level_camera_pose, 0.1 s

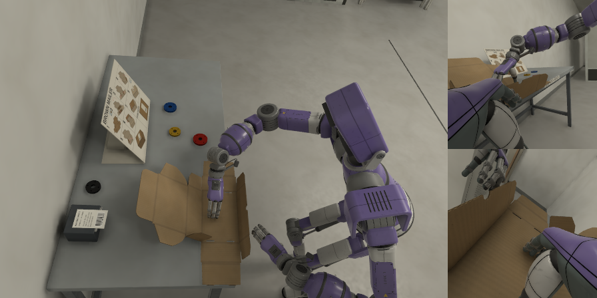R 101 1259 734, -2 100 -1, -1 -1 -100, 96, tips 15 -12 123, 21 106 124, 4 107 125, -13 107 121. L 316 1245 585, 3 77 64, 76 40 -52, 96, tips 15 12 123, 21 -106 124, 4 -107 125, -13 -107 122. Base. Camera 2054, 8 77 63, 99 -11 0
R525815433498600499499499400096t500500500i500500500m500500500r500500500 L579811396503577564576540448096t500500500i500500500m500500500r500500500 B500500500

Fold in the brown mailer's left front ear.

R526818434500600504500504400089m502490503r499499500 L579812384497589545573532440096i500500501m501500500
